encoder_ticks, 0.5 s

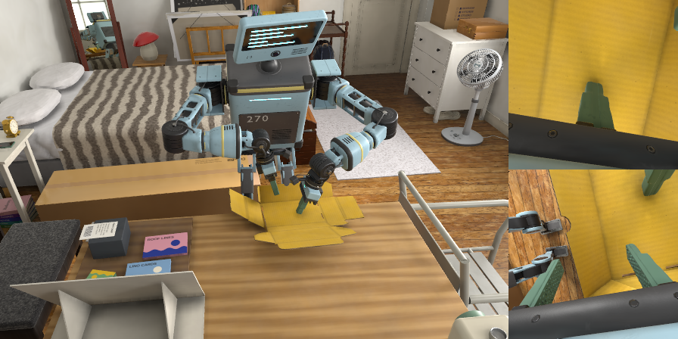R joints 109 26 -94 115 81 -72 -2, 397 -11 873, -1 25 -97, 100 3 0, 85. L joints 108 34 -101 99 90 -57 -26, 496 75 817, 1 -36 -93, -100 0 0, 0. Torso joints 409. Base. Camera 1683 -152 1767, -84 4 -54, 7 100 -3
3286,2339,981,3362,2973,1226,2029,85,3275,2429,901,3171,3067,1403,1747,0,409,0,0,2048

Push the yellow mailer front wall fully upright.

3254,2322,954,3256,2962,1267,1942,85,3268,2424,897,3163,3069,1405,1742,0,407,0,0,2048
